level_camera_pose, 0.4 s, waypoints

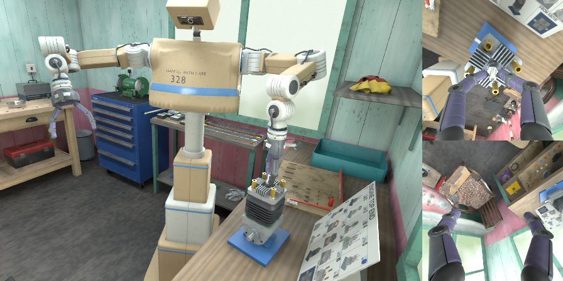R -475 307 826, 30 89 -34, 94 -22 25, 120, tips 0 -68 146, 0 68 147. L 224 405 728, 0 100 0, -1 0 -100, 21, tips 0 19 146, 0 -18 146. Base. Camera 1519, 2 36 93, 100 -6 0
R381577456530589466594478525120t500500500i500500500 L556601432500600500499500400021t500500500i500500500 B500500500

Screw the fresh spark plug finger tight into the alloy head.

R381577456530589466594478526120 L556601432500600499573500432021
